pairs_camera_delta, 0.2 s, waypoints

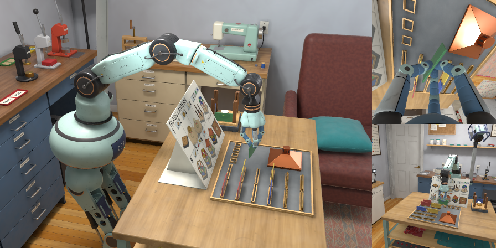R 268 79 1550, 12 88 45, 88 12 -47, 1, tips 0 -11 147, 6 4 146, -6 4 146. Base. Camera 1780, 0 -88 -48

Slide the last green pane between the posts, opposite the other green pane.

position x=-9 y=-47 z=+40 rotation rx=+1.9 ry=+8.4 rz=+5.5 grip=-1 thumb thumb_x=+0 thumb_y=+10 thumb_z=-5 index index_x=-10 index_y=-7 index_z=-7 middle middle_x=+10 middle_y=-7 middle_z=-6 | base forward=+0 left=+0 turn_left=+0.0
